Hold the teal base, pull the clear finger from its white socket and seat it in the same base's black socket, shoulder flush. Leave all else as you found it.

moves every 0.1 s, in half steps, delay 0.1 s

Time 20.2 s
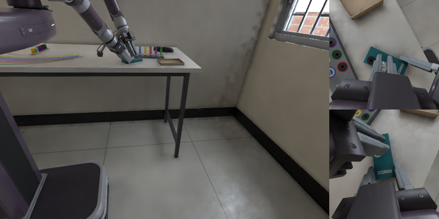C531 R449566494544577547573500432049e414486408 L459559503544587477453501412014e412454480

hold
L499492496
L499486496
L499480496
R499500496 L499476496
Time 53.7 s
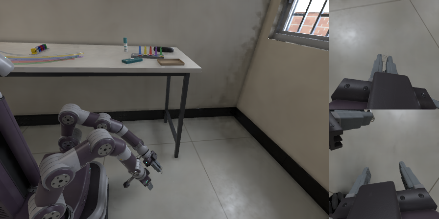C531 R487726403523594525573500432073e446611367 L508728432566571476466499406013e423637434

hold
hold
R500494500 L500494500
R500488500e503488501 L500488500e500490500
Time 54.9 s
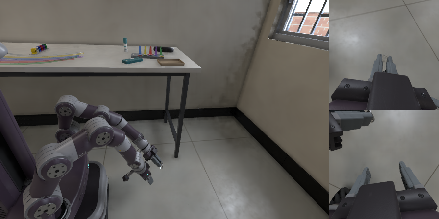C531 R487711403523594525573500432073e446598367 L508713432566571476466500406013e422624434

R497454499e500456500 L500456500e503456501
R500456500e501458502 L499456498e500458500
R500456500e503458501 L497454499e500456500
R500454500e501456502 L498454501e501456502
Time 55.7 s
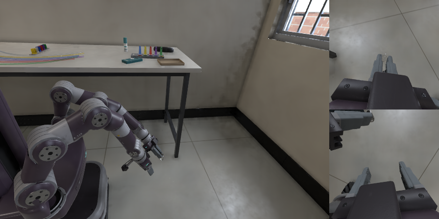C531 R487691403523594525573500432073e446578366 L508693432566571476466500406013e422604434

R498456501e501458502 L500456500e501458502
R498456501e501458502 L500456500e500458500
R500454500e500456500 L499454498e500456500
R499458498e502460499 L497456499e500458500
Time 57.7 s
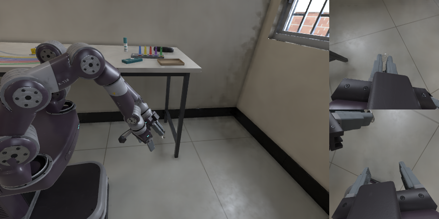C531 R487646403523594525573500432073e446533367 L508649432566571476466500406013e422559434

R499460498e503462501 L497460499e501462502
R500462500e503464501 L497462499e503462501
R500466500e501468502 L500466500e503466501
R497474499e503474501 L500474500e503474501
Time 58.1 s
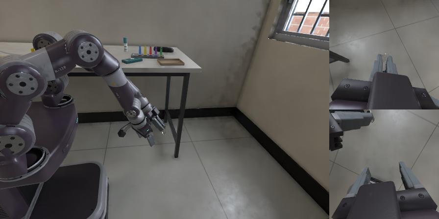C531 R487638403523594525573500432073e446525367 L508641432566571476465500406013e422551434

R497480499e503480501 L500478500e503480501
R500486500e502488499 L499486498e503488501
Re499498498 Le500496500
Re500500500 Le500498500
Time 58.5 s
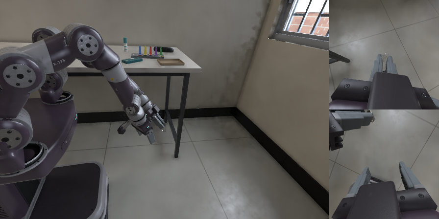C531 R487635404523594525573500432073e446521367 L508638432566571476466500406013e423547434

hold
hold
hold
L498496501
R497494499 L498492501
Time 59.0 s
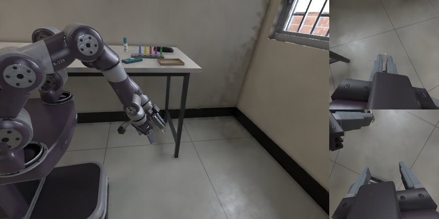C531 R487635404523594525573500432073e446520367 L508638432566571476466500406013e423546434

R497486499e503488501 L499486498e500488500
R499478498e503480501 L499478498e502480499
R499472498e503474501 L499472498e503474501
R499466498e500468500 L498466501e501468502
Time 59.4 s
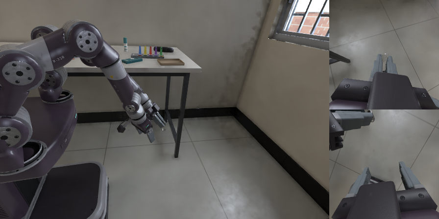C531 R487632403523594525573500432073e446518367 L508635432566571476466500406013e423544434

R500458500e500462500 L498458501e500462500
R500454500e500456500 L499452498e500456500
R498448501e501450502 L499448498e500452500
R497444499e500446500 L499444498e500448500
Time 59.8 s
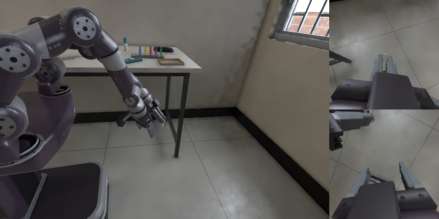C531 R487624403523594525573500432073e446510367 L508626432566571476466500406013e422536434

R499448498e500450500 L498448501e500452500
R499452498e502454499 L500450500e500454500
R497456499e503458501 L499454498e503456501
R498454501e500456500 L499452498e502454499
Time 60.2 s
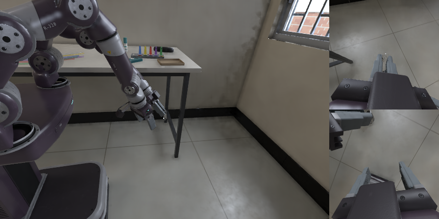C531 R487613403523594525573500432073e446499367 L508615433566571476466500406013e422525434

R500452500e500456500 L497452499e500456500
R499456498e502458499 L497456499e501458502
R499456498e503458501 L500456500e503458501
R499454498e503456501 L500454500e503458501
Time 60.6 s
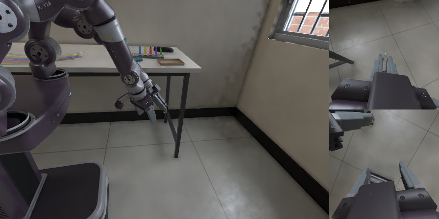C531 R487603403523594525573500432073e446489367 L508606432566571476466500406013e422515434

R497452499e500454500 L497452499e500456500
R497454499e500458500 L497454499e500456500
R497458499e501462502 L499458498e503460501
R500460500e503462501 L499460498e503462501
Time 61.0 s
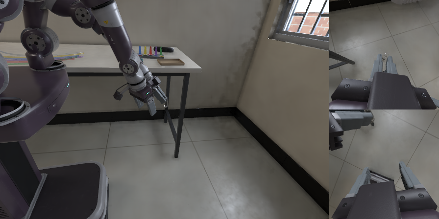C531 R487594403523594525573500432073e446479367 L508596432566571476466500406013e422506434

R500460500e503462501 L499458498e500460500
R499460498e502462499 L497458499e500462500
R497458499e500460500 L498458501e501460502
R497454499e500458500 L498456501e501458502
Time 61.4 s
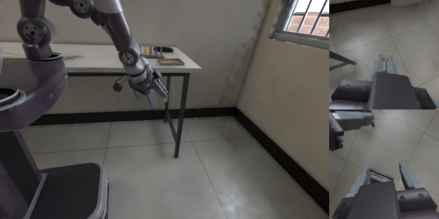C531 R487586404523594525573500432073e446471367 L508588432566571476466500406013e422497434

R499456498e500458500 L499456498e502458499
R499460498e503462501 L499458498e502460499
R499458498e503460501 L499456498e500460500
R497454499e500458500 L499454498e500458500
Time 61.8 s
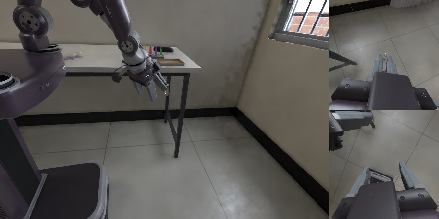C531 R487577403523594525573500432073e446462367 L508579432566571476466500406013e422488434

R497458499e500460500 L497458499e503460501
R499458498e503462501 L497458499e503460501
R500458500e503460501 L500458500e501460502
R500458500e501460502 L500456500e500460500
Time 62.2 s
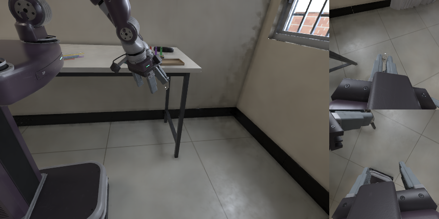C531 R487568403523594525573500432073e446453367 L508570432566571476466500406013e422479434

R497458499e500460500 L497458499e500460500
R497456499e500460500 L497456499e500458500
R497458499e500460500 L499458498e503460501
R499462498e503464501 L499460498e503462501
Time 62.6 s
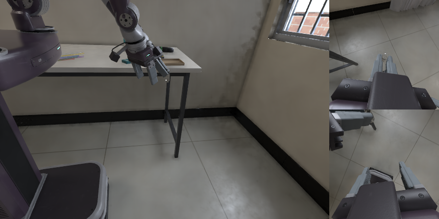C531 R487559404523594525573500432073e446444367 L508561432566571476466500406013e422471434

R499460498e502462499 L497460499e500462500
R499460498e500462500 L497460499e500462500
R497462499e500464500 L499462498e503464501
R497468499e503470501 L499466498e503468501
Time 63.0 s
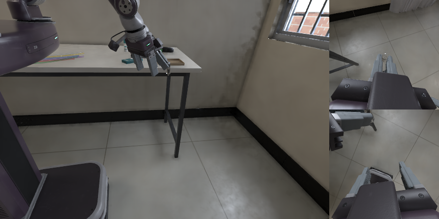C531 R487551403523594525573500432073e446436367 L508553433566571476466500406013e422462434

R499474498e503474503 L497472499e503474501
R499480498e503480501 L497480499e503480501
R497488499e503490501 L497488499e503490501
R497494499e500498500
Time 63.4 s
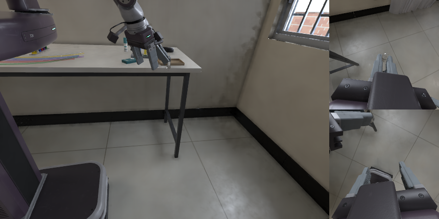C531 R487545403523594525573500432073e446430367 L508547432566571476466500406013e423456434

Re500500500 Le503500501
hold
hold
hold
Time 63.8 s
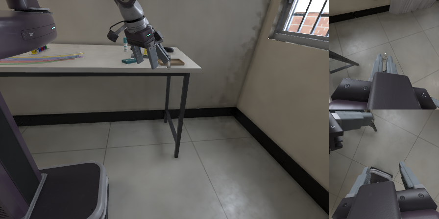C531 R487545404523594525573500432073e446430367 L508547432566571476466500406013e423456434

R485498521501498497500 L487494522e501492513
R471500548503498497500 L475492546e497486525
R458500570507500495500 L462490568e490484536
R450500586508500493500 L454492582
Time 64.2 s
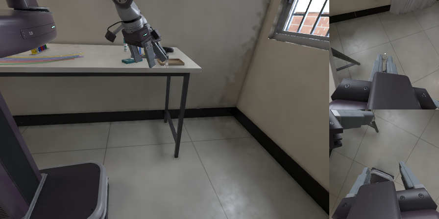C531 R484545410525593526573500432073e444430370 L505546439566571476466500406013e422454437

R445498592508500493500 L450492586
R447498596510500492500 L450490588
R449500595510500494500 L450494588
R449498595510498494500 L450496586499500503500
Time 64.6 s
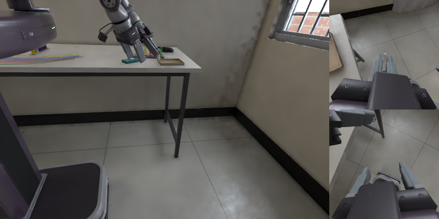C531 R473546430530590531573499432073e437433381 L494545458566571476465500406013e418452446

R449500595510498492500 L448496587
R449500595510500492500 L448496587
R449500595510500494500 L448498587
R449500597510498494500 L447500585
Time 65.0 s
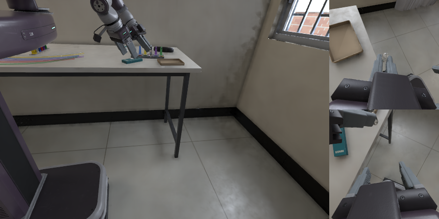C531 R462547449535586536573499432073e429437393 L483544477566571475465499406013e413451456

R452502598510498492500 L446502583
R453504595510500492500 L446504583
R454506597512500491500 L444508584
R456508596512498491500 L446512581500498500500
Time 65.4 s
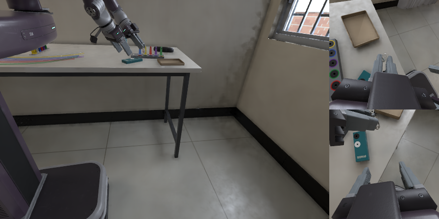C531 R452549470540582541573499432073e420446402 L472545495566571475465499406013e408454467

R465510586510498494500 L450516571
R475512570509500495500 L460518556
R488514552507498495500 L472520539
R497512536505498496500 L481520522
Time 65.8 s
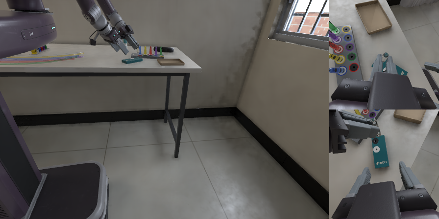C531 R445553487543578545573499432073e413459408 L462549510566571475466499406013e403460476

R501506519e498528505 L491510510e504496528
hold
hold
L499498496
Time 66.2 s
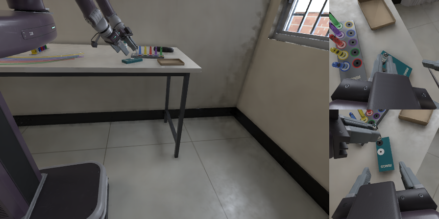C531 R445554490544577547573499432073e412465410 L460552512566571475466499406013e403461481

hold
hold
R499498496
R498496494 L499496496
hold
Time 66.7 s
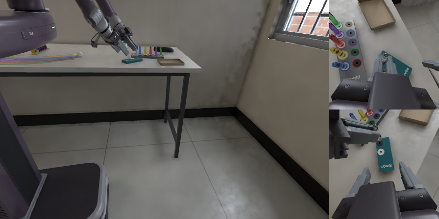C531 R445554490544577547573499432073e413465410 L460552512566571475466499406013e403461481

hold
hold
R507518502 L497502499
R516538507502502499500 L497506499
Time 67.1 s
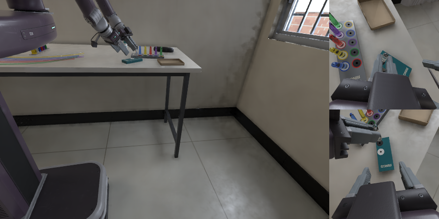C531 R445554490544577547574499432073e413465410 L460552512566571475466499406013e403461481

R517548511 L497508499
R515544511 L496508500501500502500
R510532509 L496506500
R507520506 L497502499
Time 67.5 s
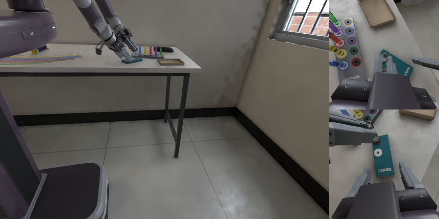C531 R449564493544576547573499431073e414476411 L460554512565572475466499406013e403462481

R503508501
hold
hold
R499498496500500500485
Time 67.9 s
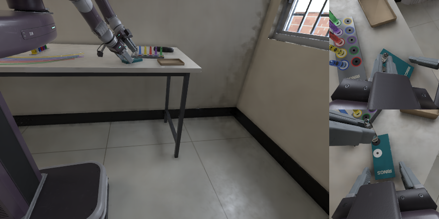C531 R450566494544576547573500432073e415481411 L460555512565572476466499406013e403463482

hold
hold
hold
R499498496500500500460
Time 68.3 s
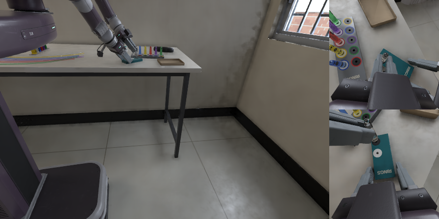C531 R450566494544576547573500431058e415481411 L460555512565572476466499406013e403463482

R499498496500500500460
R499498496500500500490
R499498496500500500490
R499498496500500500490
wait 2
L499500498
L499502498
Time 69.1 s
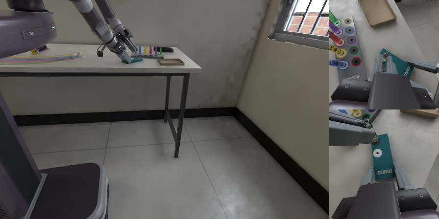C531 R450566494545576547573500431049e415481411 L460555512565572476466499406013e403463482

L499504498
L499504498
L499506498
L497508499
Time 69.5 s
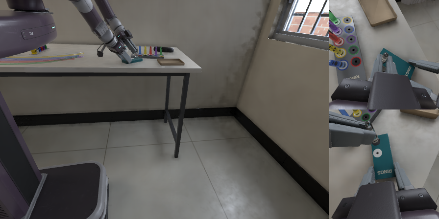C531 R450566494545576547573500431049e415481411 L460556512565572475466499406013e404464482

L497510499
L499510498
L499512498
L499514498
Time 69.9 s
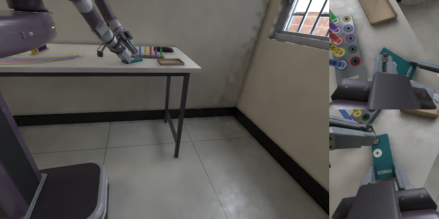C531 R450566494544576547573500432049e415481411 L460558512566571475466499406013e403465483

L499510498
hold
L499508496
L499502496
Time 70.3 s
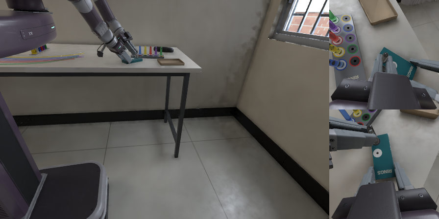C531 R450566494545576547573499432049e415481411 L460558512566571475466499406013e403467483

L499498496
L499496496
hold
hold
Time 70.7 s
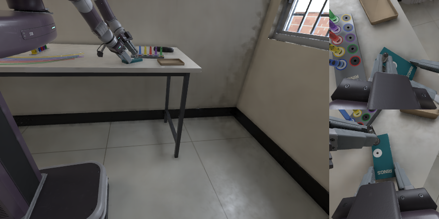C531 R450566494545576547573500431049e415481411 L460558512565572476466499406013e404466482

R499498496500500500529 L499496496498500501527
hold
hold
hold
